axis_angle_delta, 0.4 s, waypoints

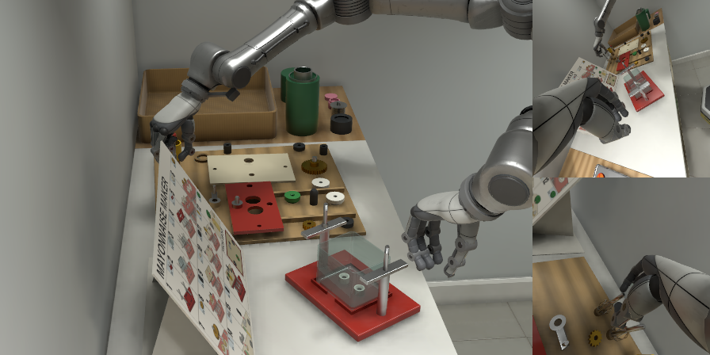R 717 -617 110, 6 0 -100, 100 8 6, 12, tips 16 31 122, 18 71 124, 6 47 80, -11 44 71. L 654 115 248, 0 1 -100, -6 100 1, 14, tips 16 -35 134, 25 -66 135, 6 -66 135, -11 -66 131. Base. Camera 1401 764 925, -49 -72 -49, -83 56 0

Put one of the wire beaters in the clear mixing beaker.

right position: 0.0 0.0 -0.2; rotation: -0.50 -0.85 -0.19 0.1; gripper: 0.9; thumb: 0.0 0.3 0.1; index: 0.0 -0.3 -0.1; middle: 0.0 0.0 0.0; ring: 0.0 0.0 0.0
left position: 0.0 0.0 0.0; gripper: 1.4; thumb: 0.0 0.0 0.0; index: 0.0 0.0 0.0; middle: 0.0 0.0 0.0; ring: 0.0 0.0 0.0
base: 0.0 0.0 0.0
